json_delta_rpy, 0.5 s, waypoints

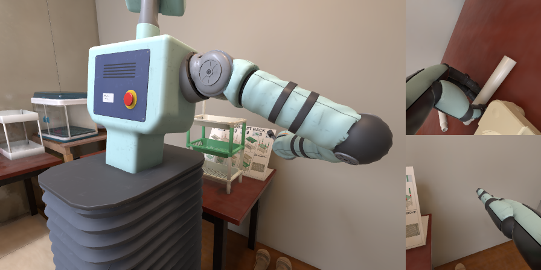R 457 -337 821, 50 49 -71, 75 -66 7, 25, tips 47 87 63, 23 121 81, 4 129 85. L 476 489 625, 4 26 -97, -99 14 0, 15, tips 13 -23 105, 20 -51 106, 5 -50 106. Base. Camera -375 -476 1109, 81 53 -24, 55 -83 2

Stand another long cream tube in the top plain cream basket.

{"right": {"position": {"x": 0.1, "y": 0.3, "z": 0.1}, "grip": 0.32, "thumb": {"thumb_x": -0.4, "thumb_y": -0.3, "thumb_z": -0.5}, "index": {"index_x": 0.1, "index_y": 0.9, "index_z": -0.7}}, "left": {"position": {"x": -0.6, "y": -0.1, "z": 29.3}, "rotation": {"roll": 0.0, "pitch": 0.1, "yaw": 0.0}, "grip": 0.00, "thumb": {"thumb_x": 0.9, "thumb_y": -13.6, "thumb_z": -3.9}, "index": {"index_x": -1.8, "index_y": 6.2, "index_z": -2.0}, "middle": {"middle_x": 0.0, "middle_y": 6.0, "middle_z": -2.9}}, "base": {"forward": -0.1, "left": -0.1, "turn_left": 0.0}}
